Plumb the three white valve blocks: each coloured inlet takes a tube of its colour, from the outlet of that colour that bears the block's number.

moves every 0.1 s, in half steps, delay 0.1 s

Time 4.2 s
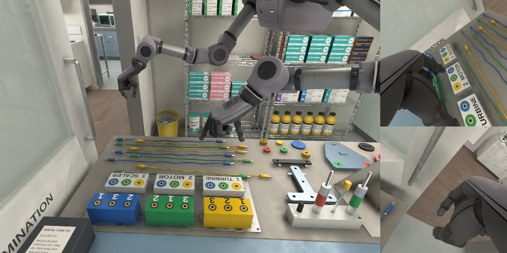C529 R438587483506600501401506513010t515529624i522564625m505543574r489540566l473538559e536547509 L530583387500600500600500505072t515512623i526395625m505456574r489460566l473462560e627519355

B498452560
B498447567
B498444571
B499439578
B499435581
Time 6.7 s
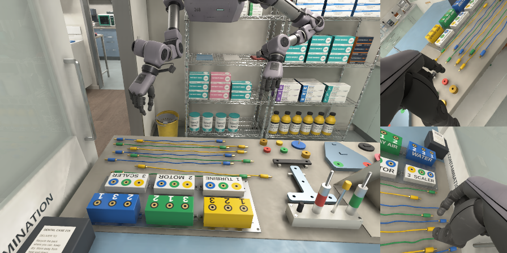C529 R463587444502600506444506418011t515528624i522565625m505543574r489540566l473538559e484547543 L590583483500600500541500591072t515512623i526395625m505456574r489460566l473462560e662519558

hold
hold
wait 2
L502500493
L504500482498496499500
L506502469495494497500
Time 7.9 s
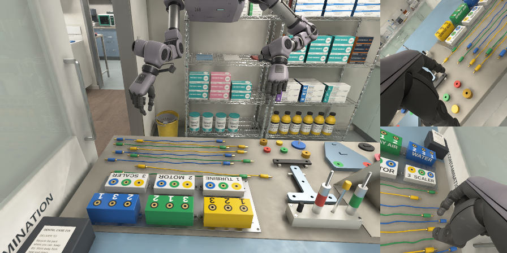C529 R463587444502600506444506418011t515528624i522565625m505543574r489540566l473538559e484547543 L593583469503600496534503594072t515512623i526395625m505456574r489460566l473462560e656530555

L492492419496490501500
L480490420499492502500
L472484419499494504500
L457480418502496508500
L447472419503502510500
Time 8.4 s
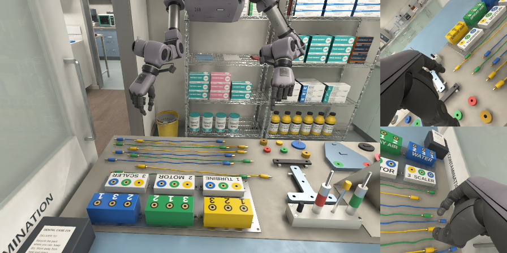C529 R463587444502600506444506418011t515528624i522565625m505543574r489540566l473538559e484547543 L588581449501600495527505596072t515512623i526395625m505456574r489460566l473462560e640546545

L438466426503506512500
L429458430504510514500
L420452435504512514500
L420446443501516512500
L420444449501518512500
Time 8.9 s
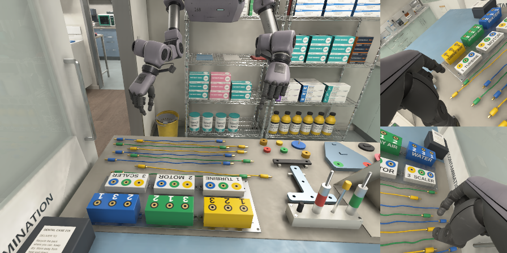C529 R463587444502600506444506418011t515528624i522565625m505543574r489540566l473538559e484547543 L571571430490599499533504594072t515512623i526395625m505456574r489460566l473462560e616556525

L426442458501518512500
L430444465501516510500
L439448475498516509500
L452458482498514507500
L468470488499510504500
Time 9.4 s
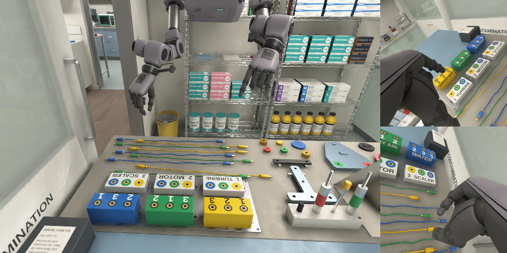C529 R463587444502600506444506418011t515528624i522565625m505543574r489540566l473538559e484547543 L553557421481598501547508588072t515512623i526395625m505456574r489460566l473462560e597554508

L479482493499506504500
L491492498501502502500
hold
hold
hold
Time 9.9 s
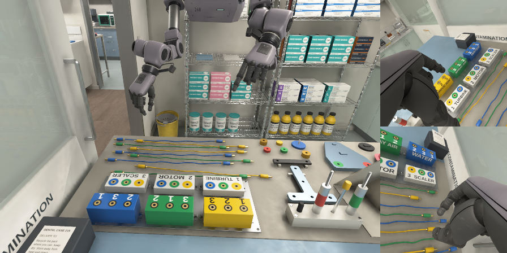C529 R463587444502600506444506418011t515528624i522565625m505543574r489540566l473538559e484547543 L549553420479598502550509586072t515512623i526395625m505456574r489460566l473462560e593552505

hold
R498498499
R490496494497504503500
R478492489492508508500
R469488484489512513500
R456480477484516519500
R446470471480518524500
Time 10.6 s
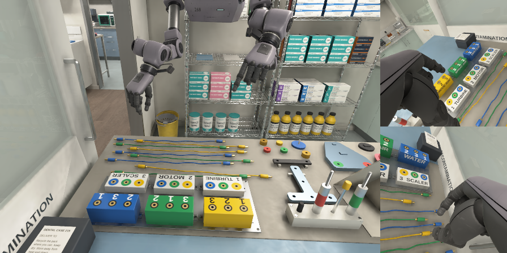C529 R459585441497600501439499420011t515528624i522565625m505543574r489540566l473538559e484547542 L549554420479598502550509586072t515512623i526395625m505456574r489460566l473462560e593552505

R437460467474520528500
R430448463469520531500
R425434460464518537500
R424420458459516540500
R430406457456512543500
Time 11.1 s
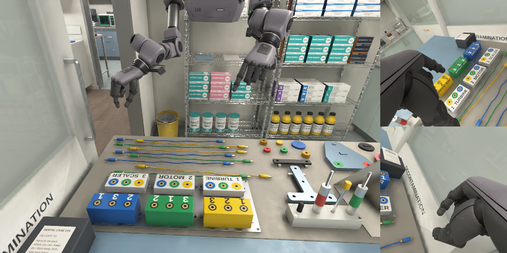C529 R442574432472594481432466435011t515528624i522565625m505543574r489540566l473538559e483544540 L549554420479598502550509586072t515512623i526395625m505456574r489460566l473462560e593552505

R438392457454506544500
R451382457452498546500
R463372456453490548500
R482372457455482548500
R499376457463474545500
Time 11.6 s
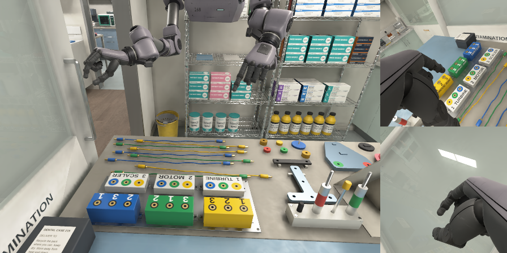C529 R426545419441562449452422460011t515528624i522565625m505543574r489540566l473538560e482541536 L549554420479598502550509586072t515512623i526395625m505456574r489460566l473462560e593552505

R518386458471466545500
R531398461479460543500
R544414463488456541500
R549436466501456535500e498482484
R550454470510456530500e498480484
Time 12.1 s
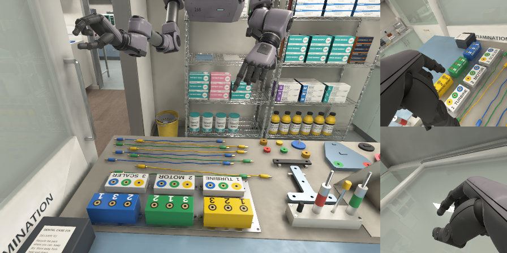C529 R432516408446525420495404474011t515528624i522565625m505543574r489540566l473538560e481536532 L549554420479598502550509586072t515512623i526395625m505456574r489460566l473462560e593552505

R545474473521460525500
R536494480531466521500
R525508487537474515500
R514518496540482510500
R501524504543490507500
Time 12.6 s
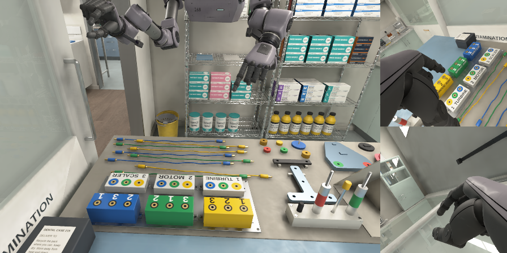C529 R443511401468533411526413459011t515528624i522565625m505543574r489540566l473538560e480531528 L549554420479598502550509586072t515512623i526395625m505456574r489460566l473462560e593552505

R488524509545498504500
R479524516544506502500
R475522521542512501500
R470518527537516500500
R468514527531518498500
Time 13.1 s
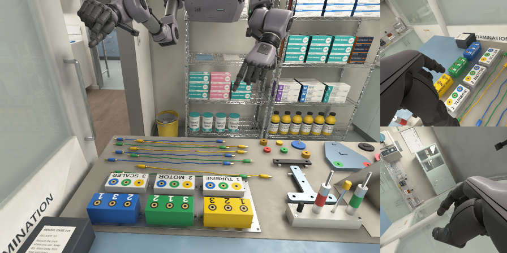C529 R440518405467563429529435429011t515528624i522565625m505543574r489540566l473538560e479527525 L549554420479598502550509586072t515512623i526395625m505456574r489460566l473462560e593552505

R468508527527520499500
R472506526524520498500
R477504523520518499500
R482502519514514498500
R487498514508510500500
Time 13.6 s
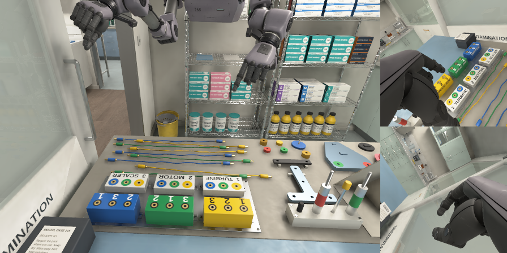C529 R432521412459577452515453413011t515528624i522565625m505543574r489540566l473538560e479525523 L549554420479598502550509586072t515512623i526395625m505456574r489460566l473462560e593552505

R492498508504506501500
hold
hold
hold
R502500514506504490500 L503484489499500498500t500497501i500503501
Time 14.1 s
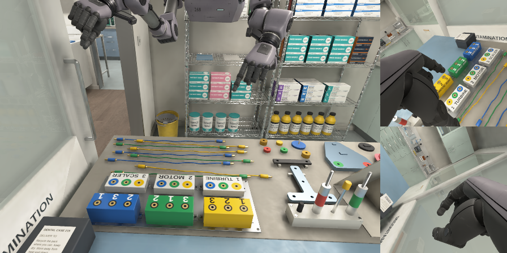C529 R430521414457579457511457410011t515528624i522565625m505543574r489540566l473538560e479524523 L549554420479598502550509586072t515512623i526395625m505456574r489460566l473462560e593552505

R504500530511508478500 L506464478499500496500t500493501i499507501
R507496550513514465500 L509438464498500494500t500490501i499510501
R512498567519518457500 L514424459498498494500t500489500i499510500
R517496578522520452500 L518412458500498492500t500490500i499510500
R521494585524520452500 L519408462500498492500t500490500i499510500
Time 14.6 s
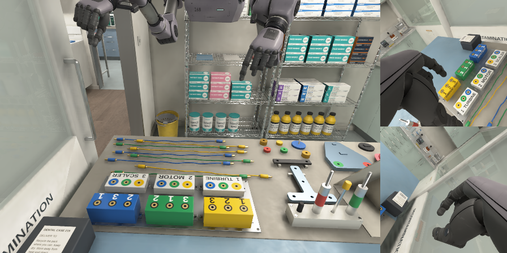C529 R433521426475592471491468406011t515528624i522565625m505543574r489540566l473538560e478525523 L552541412483599501549508587054t515500624i525407626m505456574r489460566l473462560e591546496

R524492589525520454500 L520412468500498494500t500489500i499511500
R526492586525518456500 L520418474498498494500t500488500i499511500
R521492571522516465500 L518434481t500488500i499511500
R515496546515510479500 L509458489499500498500t500489500i499511500
R508498523509504489500 L505482495t500492500i499511500
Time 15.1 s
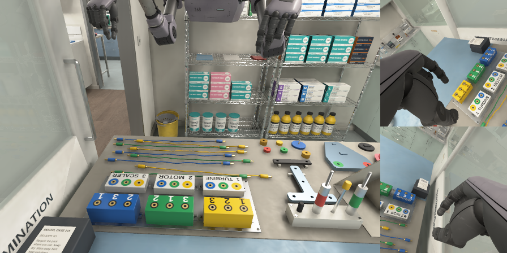C529 R439519447505599490469492405011t515528624i522565625m505543574r489540566l473538560e477526524 L556521406488599500549506587029t515484624i523424626m505456574r489460566l473462560e588532482

Lt500493500i500506500
Lt500492500i500506500
R500502500500500500500 Lt500497499i499507498
Lt501482495i498523493m500500497r500500497l500500498
Lt499500500i500501500m500501500r500500499l500500501
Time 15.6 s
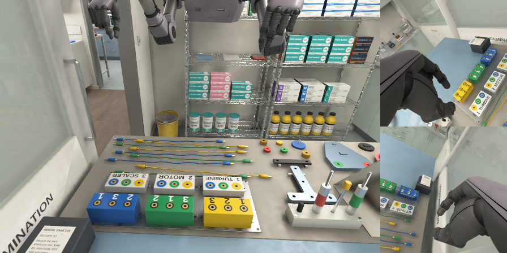C529 R440519449508599493468496405011t515528624i522565625m505543574r489540566l473538560e476526524 L557519405488599501549505587013t515474624i522436625m505456574r489460566l473462559e587530481

Lt500499500i500499500m500500501l500500501
L500502500t499506502i501488503r500500502l500500501
R500506500e500506500 L500508500t500502501i500495501r500500501e498506501
R500516500e500516500 L500516500e498516501
R500528500e500528500 L501528502e498528499
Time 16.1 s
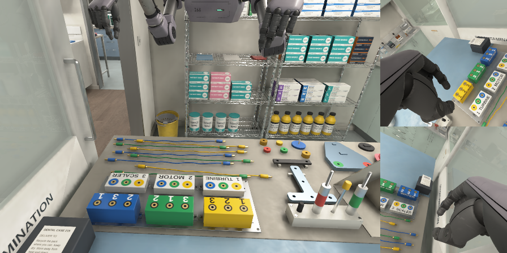C529 R440520449508599493468496405011t515528624i522565625m505543574r489540566l473538560e476527524 L557520405488599501549505587011t515472624i522436625m505456575r489460566l473462560e587530481

R500536500e500538500 L501536502e498538499
R500546500e500546500 L500546500e498546501
R500554500e503550503 L500554500e499550502
R500556500e503552503 L500556500e501550504
R501554502e503550503 L500554500e501550504
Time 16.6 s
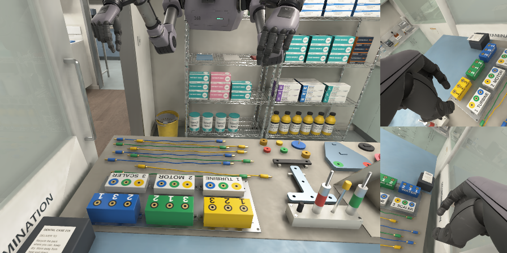C529 R440530449508599493468496405011t515528624i522565625m505543574r489540566l473538560e476537525 L557530405488599501549505587011t515472624i522436625m505456575r489460566l473462560e587540481

R500544500e500544500 L500544500e498544501
R500542500e500542500 L500542500e498542499
R500542500e500542500 L500542500e498542501
R500544500e500544500 L500544500e498544501
R500544500e500544500 L500544500e498544501
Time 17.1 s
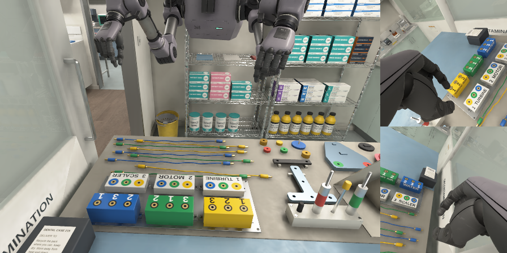C529 R440544449508599493468496405011t515528624i522565625m505543574r489540566l473538560e476549525 L557544405488599501549505587011t515472624i522436625m505456575r489460566l473462560e588552482

R500540500e499542498 L500540500e498542499
R500542500e500544500 L500544500e498544499
R500544500e500544500 L500546500e498546501
R500544500e500544500 L500546500e498544501
R500546500e500546500 L500546500e498544501
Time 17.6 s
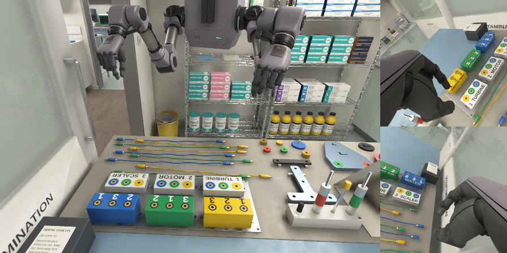C529 R440555449508599493468496405011t515528624i522565625m505543574r489540566l473538560e476560525 L557555405488599500549505587011t515472624i522436625m505456575r489460566l473462560e588563482

R500544500e500544500 L500542500e498542499
R500546500e500544500 L500544500e498544501
R500542500e500542500 L500542500e498542499
R500542500e500542500 L500542500e500542500
R500540500e500542500 L500542500e499542498
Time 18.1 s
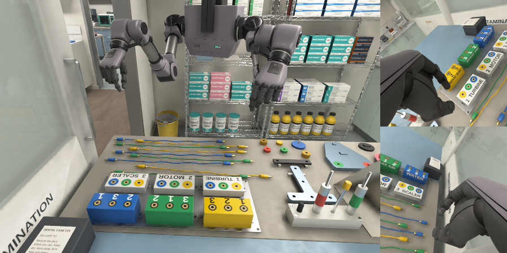C529 R440566449508599493468496405011t515528624i522565625m505543574r489540566l473538560e476571525 L557566405488599501549505587011t515472624i522436625m505456575r489460566l473462560e587575482

R500542500e500544500 L502544499e500544500
R500538500e499540498 L502538501e497540497
R500530500e499536496 L500530500e496534495
R500518500e499522496 L500518500e495522495
hold
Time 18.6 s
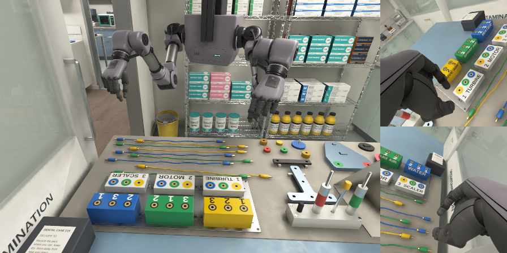C529 R440575449508599493468496405011t515528624i522565625m505543574r489540566l473538560e476582525 L557576405488599501549505587011t515472624i522436625m505456575r489460566l473462560e587585481

hold
hold
R500504500
hold
L496502499500498500500
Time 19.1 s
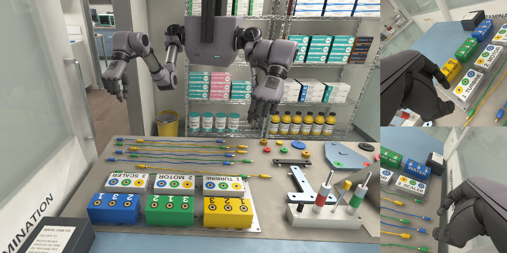C529 R440576449508599493468496405011t515528624i522565625m505543574r489540566l473538560e476583524 L557576405488599501549505587011t515472624i522436625m505456575r489460566l473462560e587586481

R496500495 L475500501500494500500
R495500489 L450500499500488500500
R489500482 L417500498500482500500
R488502478 L394502498501476498500
R488502478 L385502498501474498500
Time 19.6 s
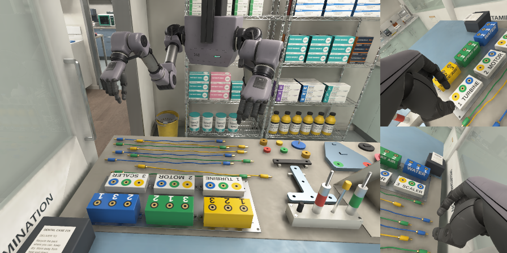C529 R439576446508599493468496405011t515528624i522565625m505543574r489540566l473538560e475582524 L545576405488599500540505591011t515472624i522436625m505456575r489460566l473462560e575587482

R490502478 L389502497499476498500
R493502483 L417502498500482500500
R495500489 L446500500500488500500
R498500494 L475500501
hold
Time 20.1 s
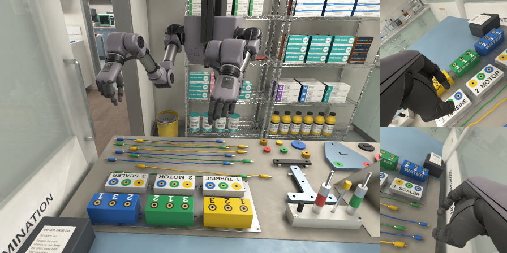C529 R437576442508599493468496405011t515528624i522565625m505543574r489540566l473538560e473579522 L524576404489599499525504597011t515472624i522436625m505456575r489460566l473462560e550582487

hold
hold
B500500501
B500501510
B500503527
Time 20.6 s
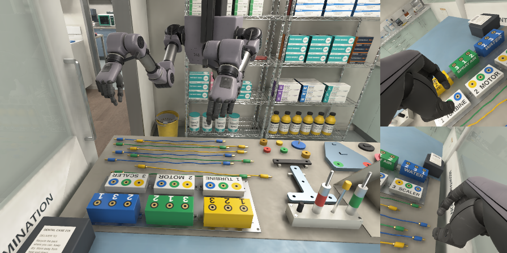C529 R437576442508599493468496405011t515528624i522565625m505543574r489540566l473538560e473579522 L524576404489599498524504597011t515472624i522436625m505456575r489460566l473462560e549582488

B499505546
B499506558
B499506564
B499506563
B499505553
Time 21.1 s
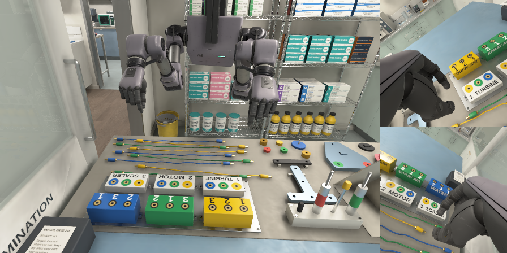C529 R467576425509599494485496401011t515528624i522565625m505543574r489540566l473538560e485579512 L559576404489599496507504600011t515472624i522436625m505456575r489460566l473462560e566582490

B499503536
B499502518
hold
L498500499
hold
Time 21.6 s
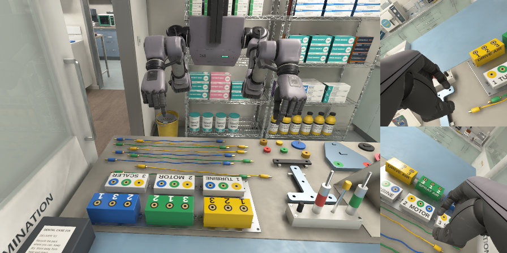C529 R482576419510599495494496400011t515528624i522565625m505543574r489540566l473538560e495579506 L576576406490599495498504600011t515472624i522436625m505456575r489460566l473462560e579582493

hold
hold
R491522496500504508500 L497522497498498492500
R479548493498510517500 L492548494498498484500
R468582490499516527500 L485584492495496472500
R459602486499520534500 L484602488492494465500
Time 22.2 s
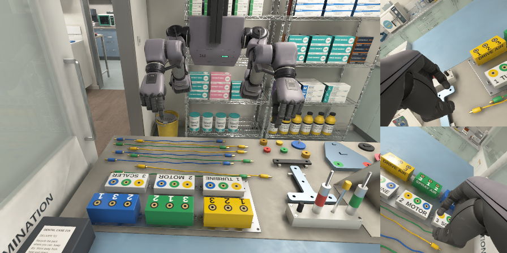C529 R481579419506600495492496400011t515528624i522565625m505543574r489540566l473538560e496581508 L575579405493600495497505600011t515472624i522436625m505456575r489460566l473462560e576583495

R454616482498522540500 L481618484491492461500
R454616482497522542500 L483618484491492461500
R456612483496520540500 L483612484492494463500
R460606482497518536500 L484606486492494465500
R467582486497514528500 L487582489493496473500
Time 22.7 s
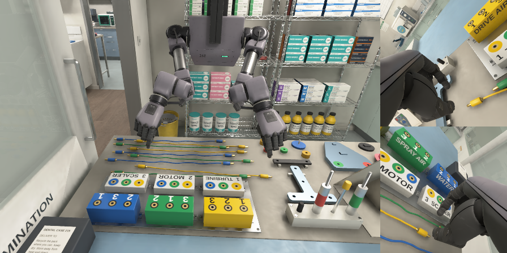C529 R468608414472596495476488404011t515528624i522565625m505543574r489540566l473538560e500590515 L572608401527596490494512599011t515472624i522436625m505456575r489460566l473462560e567591505

R479552491497510519500 L490554492495498483500
R490526494 L496526495495498491500
R497508497
hold
R500500500
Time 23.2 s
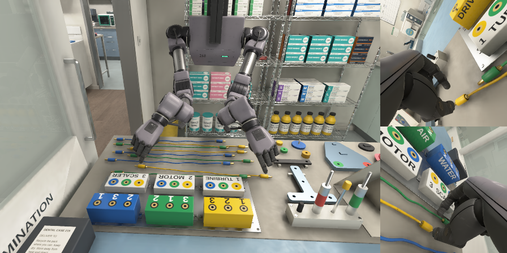C529 R462620412458591497471483406011t515528624i522565625m505543574r489540566l473538560e498592516 L571620399541590487494517598011t515472624i522436625m505456575r489460566l473462560e565593507

R500502500501500502500
R502504499502500506500 L500504500500500494500
R502508499501502512500 L500508500499500488500
R504512501501502520500 L496514501497500480500
R505518503504502528500 L495518504497498474500
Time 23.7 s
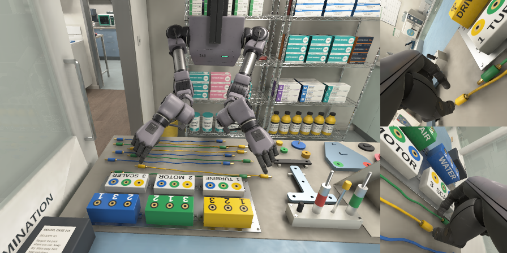C529 R462621412454589498471483406011t515528624i522565625m505543574r489540566l473538560e499592516 L571620399544589487495517598011t515472624i522436625m505456575r489460566l473462560e565593508

R507522502504502530500 L495522504496498470500
R504524499504502530500 L494522502496500470500
R504526499503500526500 L496528501497500474500
R504528499501500520500 L496530501497500480500
R502524499501500512500 L498522501497500488500
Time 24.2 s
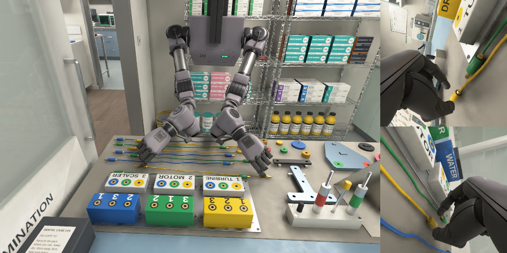C529 R463625413434575501475479406011t515528624i522565625m505543574r489540566l473538560e500591516 L571625400564575485498521598011t515472624i522436625m505456575r489460566l473462560e563592508

R500516500500500506500 L500514500498502492500
R500508500501500502500 L500508500
hold
R499506502t502500500
Rt503500500 Lt503501501
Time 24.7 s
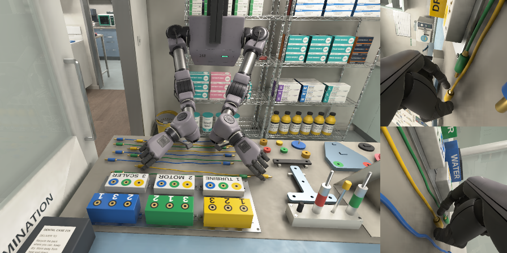C529 R463628412429570501476477406011t513529624i522565625m505543574r489540566l473538560e500590515 L570628399569570483500523597011t513471624i522436625m505456575r489460566l473462560e564592507

Rt503502500i500499500 Lt503499501
Rt502505500i499496500 Lt502496500i499504500
Lt502495500
Ri500496500 Lt502494500
Rt502504500i499496500 Li500504500
Rt502504500i499496500 Lt503495500i500504500
Rt502504500i499495500 Lt502495500
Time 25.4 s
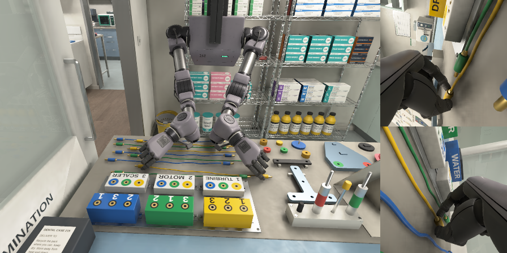C529 R463629412429571501476478406004t513533624i522560625m505543574r489540566l473538560e500590515 L570628400569570483500522597004t513466624i522440625m505456575r489460566l473462560e564592507

Ri500499500 Lt502498500i500501500
Rt503504499i500496498m500500499 Lt503495498i500504498m500500499r500500499l500500499
Rt503507498i500493497m500500497r500500497l500500497 Lt503493497i500507497m500500497r500500497l500500497
hold
Rt502507498m500500497r500500497 Lt502493498i499507498m500500497r500500497
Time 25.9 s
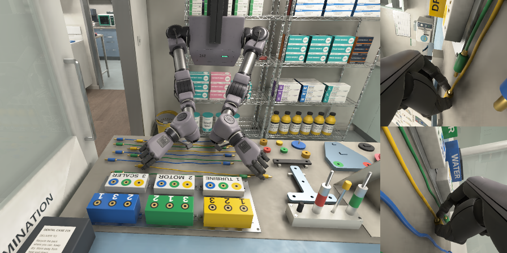C529 R463629412429571501476477406001t513534624i521557625m505543573r489540565l473538559e500590515 L570628400569570483500523597001t513464624i521442625m505456574r489460565l473462559e564592507

Ri499493498m500500497r500500497l500500498 Lm500500497r500500497l500500498
Rm500500497r500500497l500500498 Lm500500497l500500498
Rm500500497l500500498 Lm500500497r500500497l500500498
R499502502t502509497i499492497m500500497r500501497l500500498 L501500502501500502500t502491498i499508497m500500497l500500498
R499494502500500494500t503514496i499487495m500500497l500501498 L500490500502500508500t503486496i499513495m500500497r500499498l500499498
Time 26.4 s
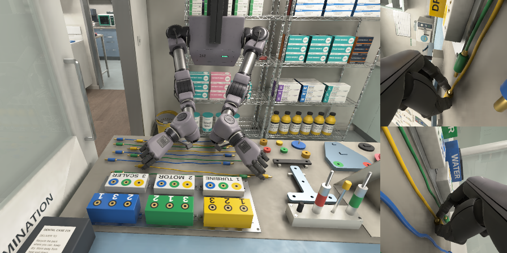C529 R463629412429571501476477406000t513535624i521557625m505543568r489540560l473538555e500590515 L570628399569570483500523597000t513464624i521442625m505456569r489460561l473462555e564592507

R501482502498500486500t503516495i499485494m500500497r500501498l500501498 L500474500503500518500t503487496m500500497r500499498l500499498
R502464499497500474500t503511497i499490496m500500497r500501498l500501498 L496452499505498534500t502492498i499508498m500500497r500499498l500499498
R506452498495500466500t503506499i500494498m500501498 L494438500506498546500t502493498i499507498r500499498
R508444498495500458500t503507498i499493497r500501499l500501499 L489426499506498554500t503491498i500509497m500499498l500499499
R510446499494500456500t503509498i499491497m500501499r500501499 L487422499505494557500t503489497i499511496r500499499l500499499
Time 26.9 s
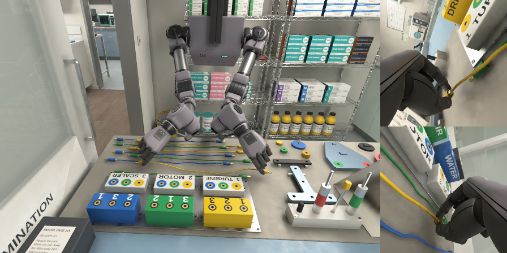C529 R464623413442581499473480406000t512535624i521557625m505544564r488542557l473539552e501591516 L569621400552584486495519598000t513464624i521442626m505456564r488459557l473461552e563592508

R512444499494502456500t503511496i499490496l500501499 L487412497501484556500t503488496i499512495r500499499
R516442498494504456500t503513496i499488496 L488404495495472551500t503486495i499514494l500499499
R522436496492504456500t503514495i499486494 L490398492491462544500t504485495i499515494
R526432497492506456500t504515495i499485494 L489398491490456538500t504487496i499512495m500500499
R531430500492510456500t504512496i499487495 L489398491489454536500t504492498i499507498
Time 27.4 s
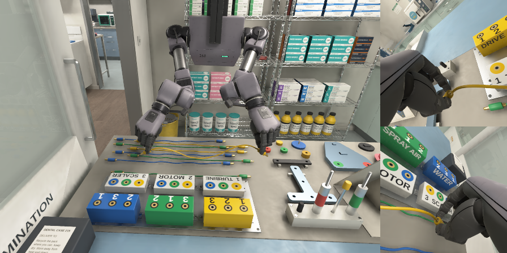C529 R468610412474596496465486407000t513536624i521557625m505545563r488542556l472540551e500588513 L565601399514598488474515596000t512464624i521443625m505455563r488457556l472460551e563585502

R535426501490512457500t504511497i499489496 L491400490491452534500t504494498i500506498
R539426500490512457500t504509497i499491496 L492398492491452534500m500500501r500500501l500500501
R541426499491512459500t504508498i500492497 L490400492488452532500t503493498i499508497
R541424499490514457500t503507498i499493497 L488396493487452535500t502490497i499509496
R541428499491512459500t503506498i499494498 L489404491488454532500t502492498i499507497
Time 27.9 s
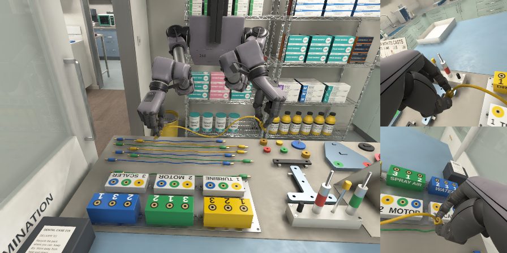C529 R480590412514598487452495412000t513535624i521557625m505545563r488542556l472540551e499582509 L561572396487596477431508572001t513464624i521442625m505455563r488457557l472460551e560570494

R534440501493510467500t503507498m500500501l500500501 L492420494493462527500t502490497i499508497r500500499
R525456501495508474500r500500501 L493440496495472520500t503489497i499510497l500500499
R513478501498504486500 L496470499497486511500t503487496i499512496m500500499
Lt503489497i499510496
L500500500t503494499i500506498
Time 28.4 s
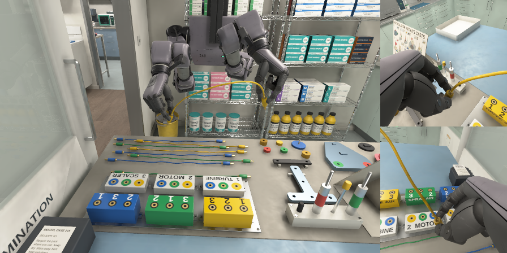C529 R488577412538590480445504417001t514535624i521557625m505545564r488542557l472540552e500579507 L559554394476590465412496548000t512464624i521443625m505455563r488457556l472460551e559557489

Lm500500501r500500501l500500501
Lt503493498
hold
R500500500 B501502498
B506509489
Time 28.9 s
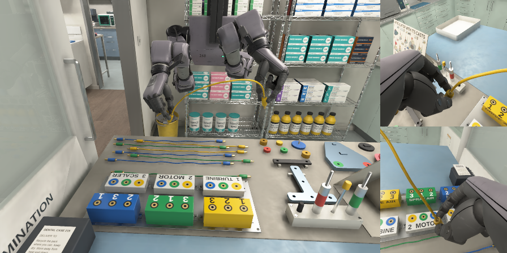C529 R488576412538590480445505416001t514535624i521557625m505545564r488543557l472540552e499578507 L559554394476590465412495548001t513464624i521442625m505455564r488457557l472460552e559557489

B513521475
Rt501507499 B521533460
B528543448
R501500498 B533550439
B536554434
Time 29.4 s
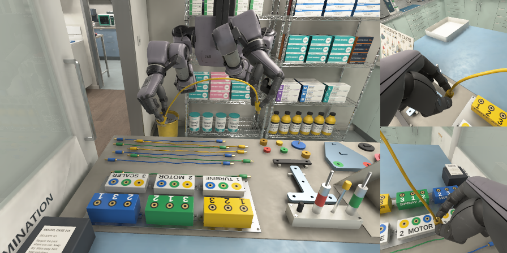C529 R482577409536590476437505422001t513535624i521557625m505545564r488543557l472540552e502579502 L550554385473590467418496557001t513464624i521442626m505455564r488457557l472460552e560557479

B535553435
B533550439
B529544447
B523535458
B515523471
